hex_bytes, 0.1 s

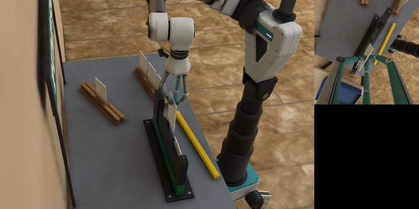R 104 849 941, 0 100 0, 97 0 23, 0, tips 0 -8 199, 4 2 199, -4 2 199. Base. Camera 1174, 4 68 74, 100 -5 0

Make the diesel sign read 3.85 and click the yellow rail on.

80080884E800800800E91800800800800800800800800800800800800
